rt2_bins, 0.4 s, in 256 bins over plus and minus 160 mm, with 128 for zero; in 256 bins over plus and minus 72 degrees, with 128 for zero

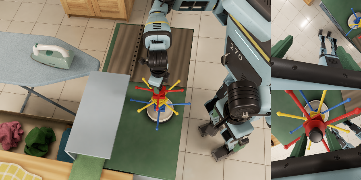R 467 -54 264, 0 0 -100, -71 -70 0, 46. L 401 312 519, 0 0 -100, 0 -100 0, 110. Base. Camera 698 519 1323, -10 -49 -87, -93 37 -10

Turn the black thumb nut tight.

0 128 128 128 128 128 140 255 128 128 128 128 128 128 0 128 128 128
